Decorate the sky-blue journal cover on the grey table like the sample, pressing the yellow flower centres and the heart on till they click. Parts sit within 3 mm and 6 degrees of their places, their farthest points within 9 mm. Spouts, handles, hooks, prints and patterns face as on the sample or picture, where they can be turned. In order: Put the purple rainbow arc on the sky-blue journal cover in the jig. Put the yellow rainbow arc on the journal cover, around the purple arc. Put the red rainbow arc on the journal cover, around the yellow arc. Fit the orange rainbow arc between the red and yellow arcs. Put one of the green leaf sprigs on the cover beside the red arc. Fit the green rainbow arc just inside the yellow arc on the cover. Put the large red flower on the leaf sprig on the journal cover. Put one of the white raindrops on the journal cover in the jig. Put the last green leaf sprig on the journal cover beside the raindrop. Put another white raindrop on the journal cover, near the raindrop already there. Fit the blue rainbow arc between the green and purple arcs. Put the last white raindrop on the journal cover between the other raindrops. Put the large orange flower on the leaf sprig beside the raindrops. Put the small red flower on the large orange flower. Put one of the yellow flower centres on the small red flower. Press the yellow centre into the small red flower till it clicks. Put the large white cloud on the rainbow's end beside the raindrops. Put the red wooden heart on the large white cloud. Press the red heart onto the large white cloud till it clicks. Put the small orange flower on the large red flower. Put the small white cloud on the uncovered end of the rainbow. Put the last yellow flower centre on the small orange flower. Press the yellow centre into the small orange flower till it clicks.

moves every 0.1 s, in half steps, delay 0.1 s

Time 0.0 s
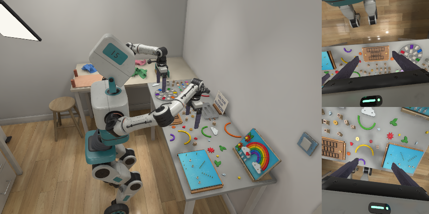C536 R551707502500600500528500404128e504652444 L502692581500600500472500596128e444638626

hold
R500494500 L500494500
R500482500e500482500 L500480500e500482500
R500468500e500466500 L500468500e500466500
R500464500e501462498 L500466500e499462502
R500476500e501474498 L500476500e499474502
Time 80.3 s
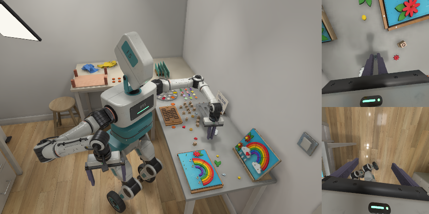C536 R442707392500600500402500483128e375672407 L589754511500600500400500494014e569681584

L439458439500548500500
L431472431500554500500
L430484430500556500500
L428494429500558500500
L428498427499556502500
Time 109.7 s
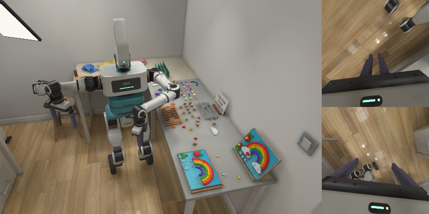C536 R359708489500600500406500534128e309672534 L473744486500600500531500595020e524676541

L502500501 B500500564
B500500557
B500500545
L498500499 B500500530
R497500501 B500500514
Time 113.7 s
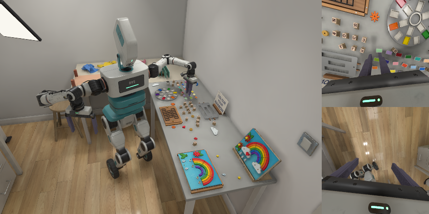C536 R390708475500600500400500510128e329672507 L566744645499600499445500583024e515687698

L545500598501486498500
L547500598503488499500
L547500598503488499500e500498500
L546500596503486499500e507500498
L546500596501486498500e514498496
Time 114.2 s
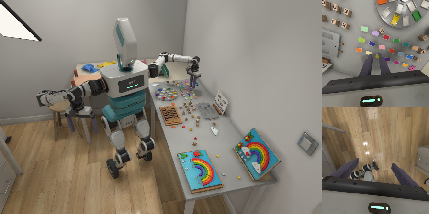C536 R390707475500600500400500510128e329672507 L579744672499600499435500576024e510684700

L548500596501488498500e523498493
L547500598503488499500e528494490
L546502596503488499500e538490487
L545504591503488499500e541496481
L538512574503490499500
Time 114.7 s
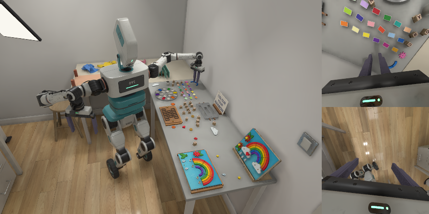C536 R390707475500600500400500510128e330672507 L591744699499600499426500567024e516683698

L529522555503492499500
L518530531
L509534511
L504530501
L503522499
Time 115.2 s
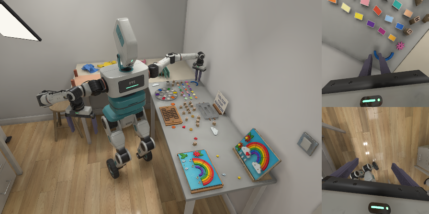C536 R390707475500600500400500510128e330672507 L597751712500600499422500563024e524684694

L500514500
L500506500
hold
hold
L499506497
L495512494500502500500
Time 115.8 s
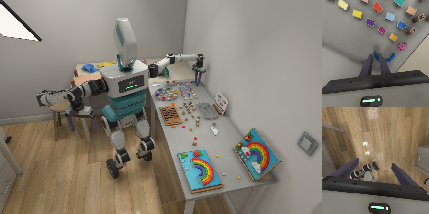C536 R390707475500600500400500510128e330672507 L597754712500600500422500563024e524685694

L497520495
L499526497
L500528500
L500522500
L501514498
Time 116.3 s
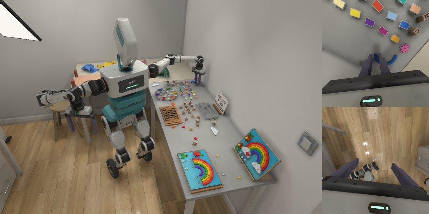C536 R390707475500600500400500510128e330672507 L596760711500600500423500564024e523687694

hold
L500502500
L500500500500500500476
hold
L500500500
hold
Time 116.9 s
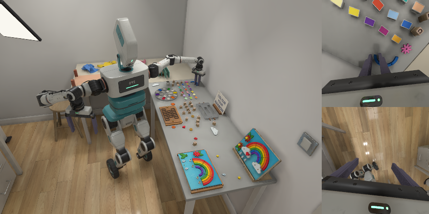C536 R390707475500600500400500510128e330672507 L597762711500600500423500564024e524687694

hold
hold
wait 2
L500496500
L500488500e502502501
L500472500e497498501
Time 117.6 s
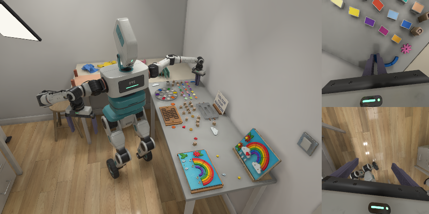C536 R390707475500600500400500510128e330672507 L597761711500600500423500564011e524687694

L500458500
L498448499
L495446494
L489450480
L478458462500502500500
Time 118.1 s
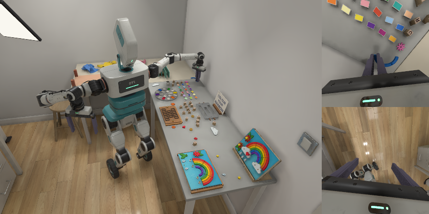C536 R390707475500600500400500510128e330672506 L596748710500600500423500564011e523684695

L466472439499504502500e464500516
L457484422499504502500e457506518
L453494414497506501500e457506516
L451500416497506501500e465510512
L460502427497504501500
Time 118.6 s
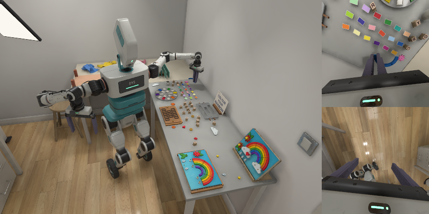C536 R390707475500600500400500510128e330672506 L586743691500600501426500567011e512683699

L470502441
L480502462497502501500
L489500482
hold
L501500498
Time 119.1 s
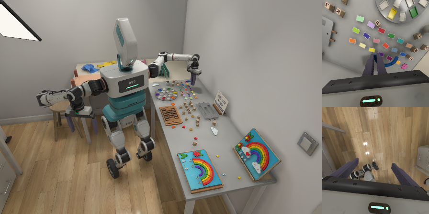C536 R390707475500600500400500510128e330672507 L579743680500600500427500568011e508684701

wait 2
B500500499
B500500490
B500500475
R498500499 L501500498 B500500458
R497500501 L501500496 B500500445
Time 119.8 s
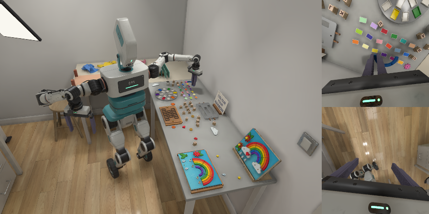C536 R385707476500600500401500513128e326672510 L582743675500600500429500571011e511684698

R497500501 B500500437
B500500435
L500500500 B500500438
B500500445
B500500458
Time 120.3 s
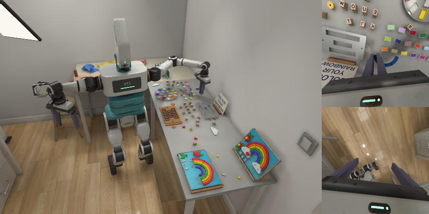C536 R358707490500600500406500535128e308672536 L595743638500600500447500585011e531684677

L499500502 B500500474
R503500499 B501500491
L499500504 B506500500
B515500502
B526500501
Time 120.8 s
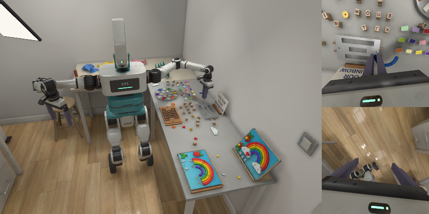C536 R349707496500600500410500543128e303672546 L597743623500600500455500589011e537684667

L501500496 B536500500
B544500500
B551500500
B557500501
B561500501
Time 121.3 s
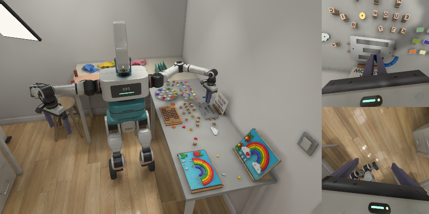C536 R354707476500600500410500543128e308672526 L602743604500600500454500589011e542684647

B565500501
B567500501
B568500501
B567500501
R500500500 B565500500
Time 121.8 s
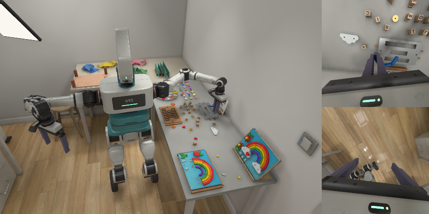C536 R363707441500600500410500543128e317672491 L611743569500600500454500589011e551684613

B561500500
B556500501
B550500501
B542500501
B534500500
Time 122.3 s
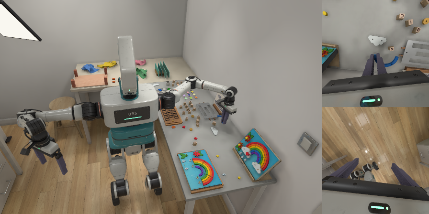C536 R372708409500600500409500542128e326672459 L619743538500600500454500589011e559684582

B525500500
B516500500
hold
hold
hold
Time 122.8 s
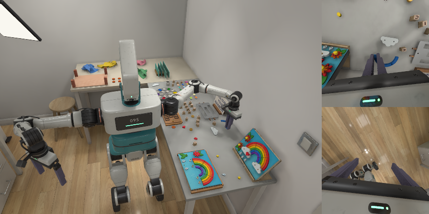C536 R375708397500600500409500542128e329672447 L622743526500600500454500589011e562684570

hold
hold
hold
hold
L496500492
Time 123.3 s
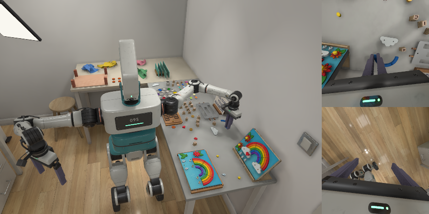C536 R375707398500600500409500542128e329672447 L622743527500600500454500589011e562684571

L489500482
L473500460
L459500437
L450500419e516502488
L444500411e522506484
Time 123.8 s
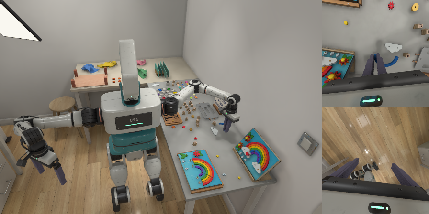C536 R375707397500600500409500542128e329672447 L615743516500600500454500589011e563683570

L440500410e528504477
L440500410e534502471
L442500409
L442500409
L442500411
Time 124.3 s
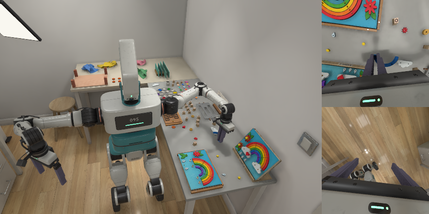C536 R375708397500600500409500542128e329672447 L599743492500600500454500589011e572684562

L442500411
L442500411e549502429
L442500411499502502500
L442498409
L442500409
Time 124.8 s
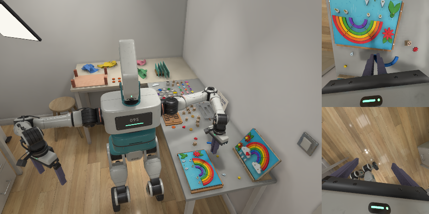C536 R375707397500600500409500542128e329672447 L583743467500600501455499589011e585682544

L442500409
L442500411
L443500413
L448502417
L456508432
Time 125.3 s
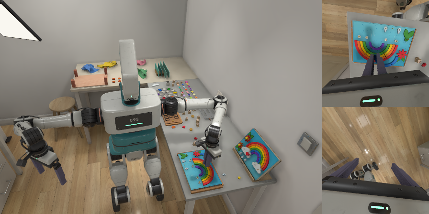C536 R375707397500600500409500542128e329672447 L568743443500600501455499589011e594681515

L467516450
L482522471
L493522487
L499520497
L500514500
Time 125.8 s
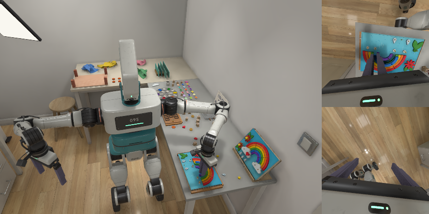C536 R375707397500600500409500542128e329672447 L562748433500600500455500589011e594682500

L500508500
hold
hold
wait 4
L500502500
L498506499498502499500
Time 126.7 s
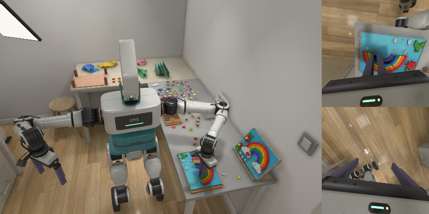C536 R375707397500600500409500542128e329672447 L562749433500600500455500589011e594682501

L498512499
L500516500
L500518500
L500516500
L500510500
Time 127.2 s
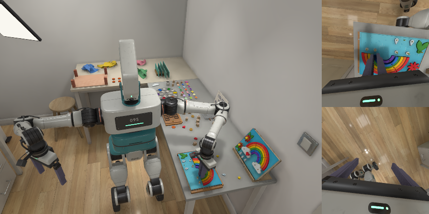C536 R375707397500600500409500542128e329672447 L561753433500600499456500590011e594683501

L500506500500500500510
L500502500500500500506
hold
hold
hold
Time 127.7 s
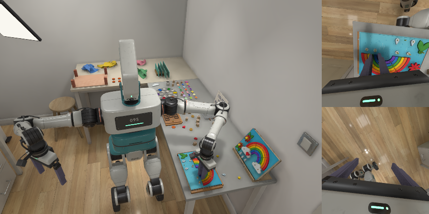C536 R375707397500600500409500542128e329672447 L561754433500600499455501590017e594683501

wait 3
L500494500
L500484500502500501500
L504470501502498501500
L511460504500492500518
L535462509500474500500
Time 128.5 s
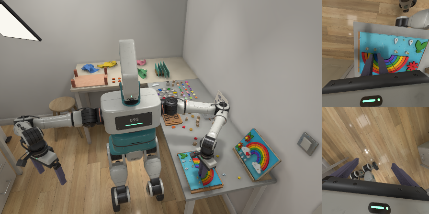C536 R375707397500600500409500542128e329672447 L562751433500600500455500589017e594683501

L560472516500454500500
L583484522500438500500
L595494525501430498500
L599500526503428499500
L595502525500430500500
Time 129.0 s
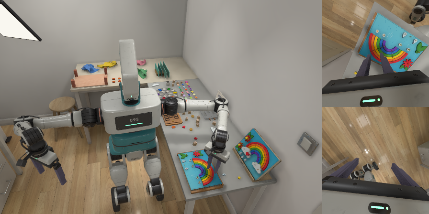C536 R375707397500600500409500542128e329672447 L579744438500600500420500560035e594681511

L580512520500442500500
L558522516501456498500
L533532508501474498500
L516534503501490498500
L504530501
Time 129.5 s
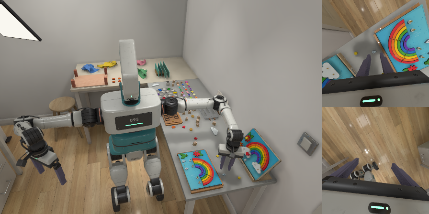C536 R375707397500600500409500542128e329672447 L598749442499600500401499516035e594682517

L500522500
L500514500
L500506500
hold
hold
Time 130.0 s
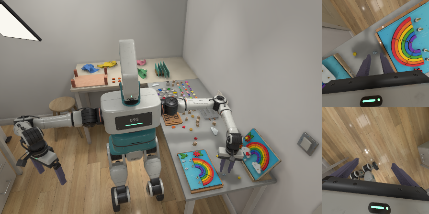C536 R375707397500600500409500542128e329672447 L598754443500600501401500516035e594682517

L501506498498500499500
L501512498
L498522499
L498528499
L500528500
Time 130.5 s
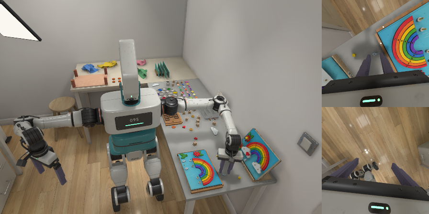C536 R375707397500600500409500542128e329672447 L598757442500600500401500516035e594683517

L502524501
L500516500
L500508500
hold
hold
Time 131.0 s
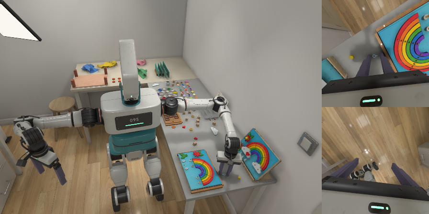C536 R375707397500600500409500542128e329672447 L598762442500600500401500516035e594683516

L500500500500500500465
hold
hold
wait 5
L500494500
L500486500
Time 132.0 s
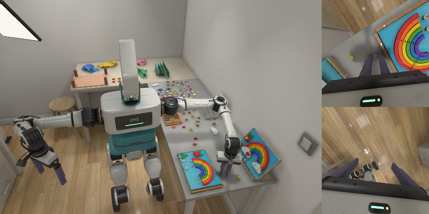C536 R375707397500600500409500542128e329672447 L598762442500600500401500516022e594683516

L500470500
L496454501500504500500
L487446502500518500500
L476444503500534500500
L462450507500550500500
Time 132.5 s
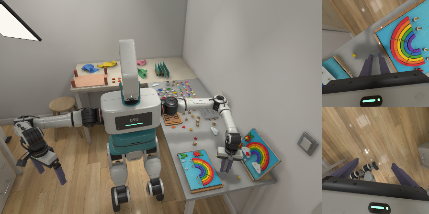C536 R375707397500600500409500542128e329672447 L597753443500600499402501521022e594682518

L451460508502564501500
L447476509502570501500
L447490509501572503500
L446498511501572503500
L446500511500572500500
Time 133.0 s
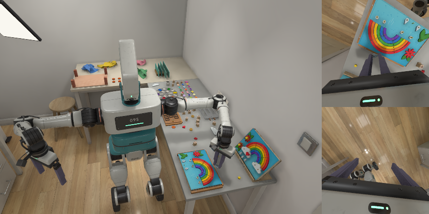C536 R375707397500600500409500542128e329672447 L584743445500600500431500572022e593681519

L446500511500572500500
L447500509501572503500
L447500509501572503500
L447500509500574500500
L447500509500574500500
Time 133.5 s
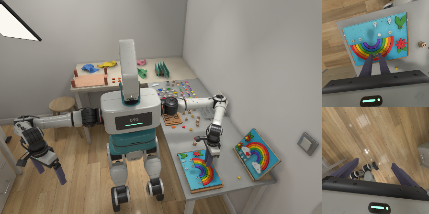C536 R375707397500600500409500542128e329672447 L570743447500600500493500600022e594682518

L447500509500572500500
L446500511501572503500
L446500511502572501500
Re500502500 L447500509500572500500e501496475
L447500509500572500500
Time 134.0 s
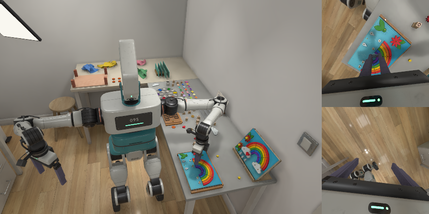C536 R375707397500600500409500542128e329672447 L555743450500600500559500581022e594682514

L449500509499570502500
L451504508501566503500
L460510507500554500500
L471516506500538500500
L484520503500522500500
